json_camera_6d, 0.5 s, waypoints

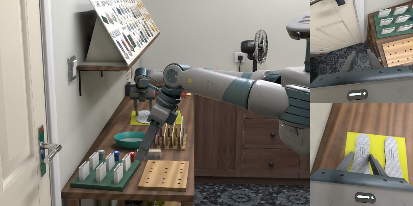R -59 53 2543, 3 73 69, 100 0 -5, 64. L -37 149 1393, -40 87 29, 21 -21 95, 46. Base. Camera 1446, -1 -98 -22
{"right": {"position": [-0.059, 0.053, 2.543], "rotation": [0.039, -0.686, 0.726, 0.999, 0.005, -0.049], "gripper": 0.064}, "left": {"position": [-0.037, 0.149, 1.393], "rotation": [-0.891, -0.444, 0.097, 0.211, -0.215, 0.954], "gripper": 0.046}, "base": [0.000, 0.000, 0.000]}

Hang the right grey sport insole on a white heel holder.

{"right": {"position": [-0.060, 0.052, 2.543], "rotation": [0.038, -0.684, 0.728, 0.999, 0.004, -0.049], "gripper": 0.052}, "left": {"position": [-0.038, 0.149, 1.394], "rotation": [-0.891, -0.444, 0.097, 0.211, -0.214, 0.954], "gripper": 0.046}, "base": [0.000, 0.000, 0.000]}
